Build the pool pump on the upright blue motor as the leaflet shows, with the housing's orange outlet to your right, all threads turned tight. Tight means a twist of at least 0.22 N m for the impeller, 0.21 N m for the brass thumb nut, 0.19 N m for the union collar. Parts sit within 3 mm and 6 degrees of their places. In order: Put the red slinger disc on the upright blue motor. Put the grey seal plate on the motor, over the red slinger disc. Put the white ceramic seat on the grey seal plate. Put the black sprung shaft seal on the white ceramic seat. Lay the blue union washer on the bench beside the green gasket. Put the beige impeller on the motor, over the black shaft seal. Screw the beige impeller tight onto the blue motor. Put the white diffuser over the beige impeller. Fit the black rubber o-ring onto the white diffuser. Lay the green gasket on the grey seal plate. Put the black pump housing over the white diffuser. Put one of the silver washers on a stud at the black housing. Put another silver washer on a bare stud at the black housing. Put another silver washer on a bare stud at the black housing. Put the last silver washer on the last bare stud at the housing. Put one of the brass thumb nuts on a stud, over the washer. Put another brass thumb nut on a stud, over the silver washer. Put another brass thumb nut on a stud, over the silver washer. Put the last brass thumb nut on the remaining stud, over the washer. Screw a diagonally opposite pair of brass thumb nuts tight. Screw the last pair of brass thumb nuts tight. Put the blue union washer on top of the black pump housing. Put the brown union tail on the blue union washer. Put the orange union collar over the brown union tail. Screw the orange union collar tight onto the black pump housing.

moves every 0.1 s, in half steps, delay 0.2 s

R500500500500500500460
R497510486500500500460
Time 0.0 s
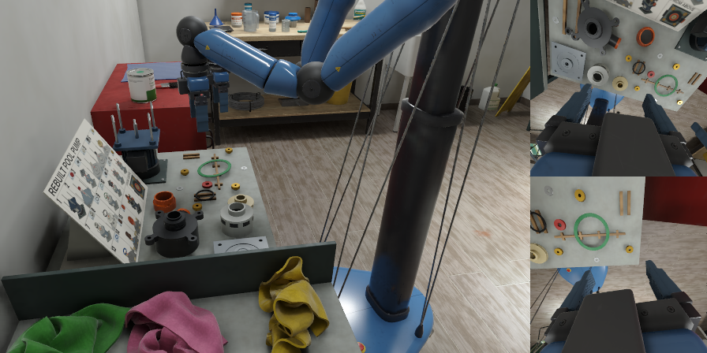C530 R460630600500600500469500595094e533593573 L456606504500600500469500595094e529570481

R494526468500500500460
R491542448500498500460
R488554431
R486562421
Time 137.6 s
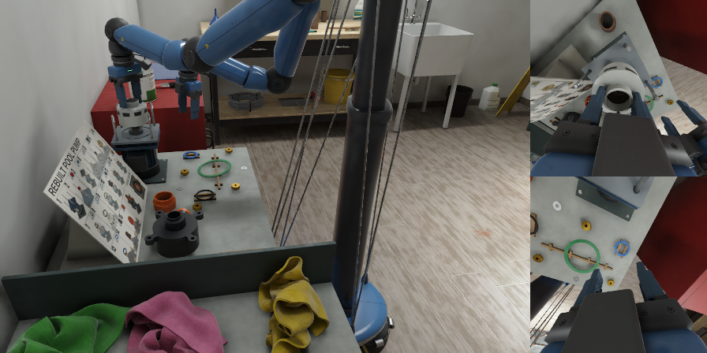C530 R431637597492600499431495572063e512602594 L389621570501600500557499582049e457566527

L502524500
L500512500
hold
hold
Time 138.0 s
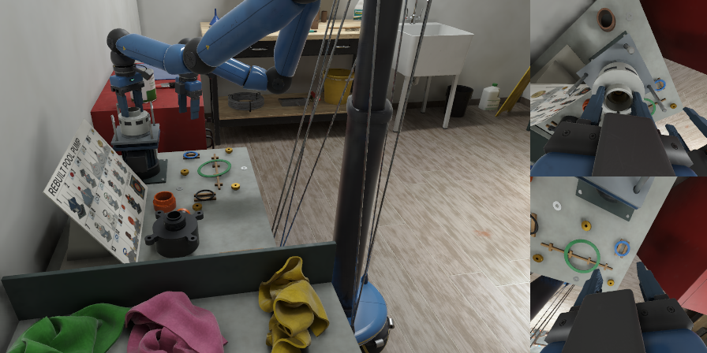C530 R431637597492600499431495572063e512602594 L390625570500600500557499582049e457566527

hold
hold
L502508500500502500500
L504516500
L502512500
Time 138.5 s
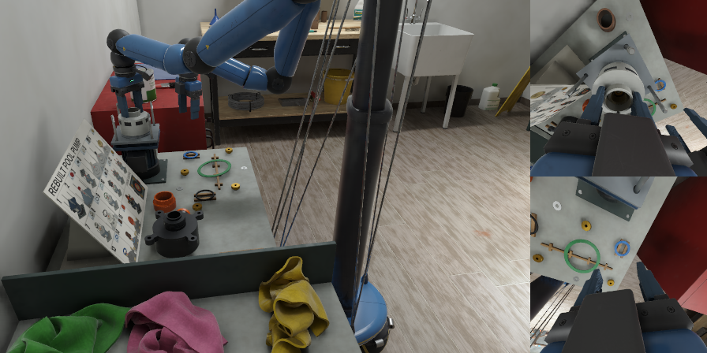C530 R431637597492600499431495572063e512602594 L390626570500600500557499582049e457566527

hold
hold
L500500498500500500510
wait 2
L502500500
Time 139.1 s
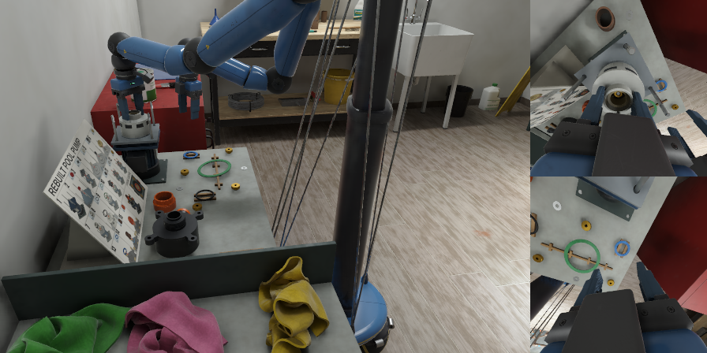C530 R431637597492600499431495572063e512602594 L390627570501600500558499582049e457566527

hold
hold
L500496500
L504474498
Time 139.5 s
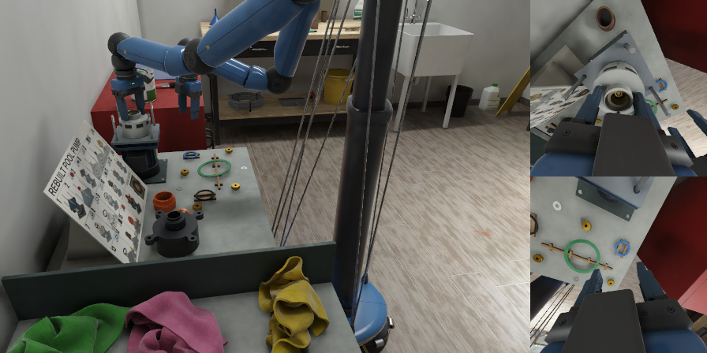C530 R431637597492600499431495572063e512602594 L390628569501600500558499582059e457566527

L512454491
L538472470
L565502447
L577534436
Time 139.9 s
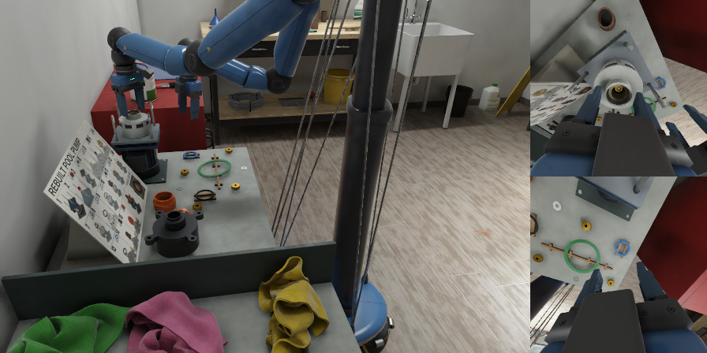C530 R431637597492600499431495572063e512602594 L392621568500600501558499582059e461572524

L579554436
L577566438
L575568440
L573568440
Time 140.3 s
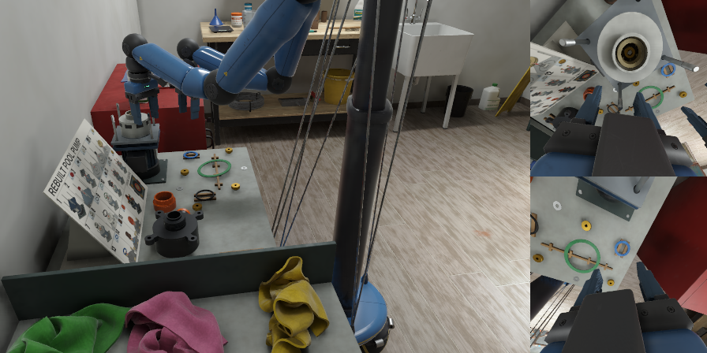C530 R431637597492600499431495572063e512602594 L409630555500600501558499582059e477590512

L573568440
L575568442
L575568442
L571568442
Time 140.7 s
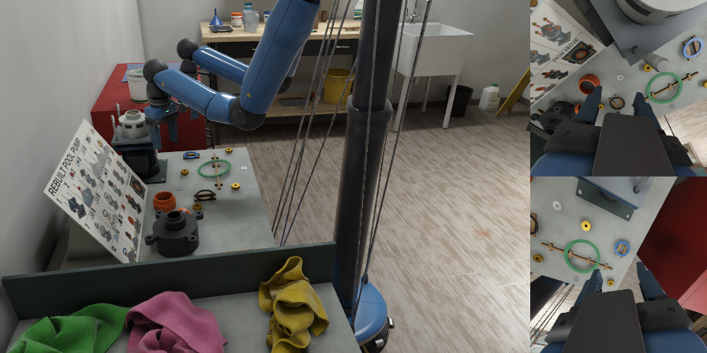C530 R431637597492600499431495572063e512602594 L425645541500600501558499582059e495601501

L569570442
L563570449
L554568457
L537562472
